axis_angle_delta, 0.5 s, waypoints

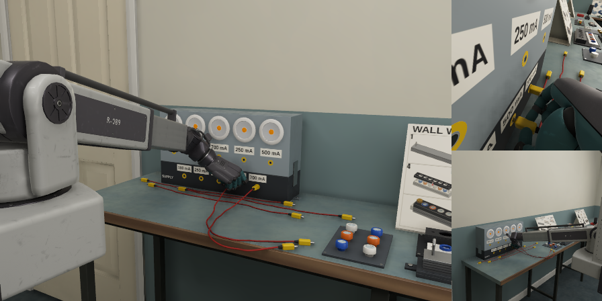R 816 118 851, 50 9 -86, 16 -99 -1, 0, tips 17 36 103, 19 58 103, 7 32 71, -8 29 65, -17 31 57. Base. Camera -220 -567 1205, 81 56 -18, 57 -82 1

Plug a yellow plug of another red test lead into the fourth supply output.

position: 1.2 0.1 0.0; rotation: 0.04 -0.39 -0.92 4.4; gripper: 0.1; thumb: 0.5 2.4 -1.9; index: 0.6 -2.3 -1.9; middle: 0.0 0.0 0.0; ring: -0.1 0.0 -0.2; little: 0.1 0.0 0.1
base: 0.0 0.0 0.0
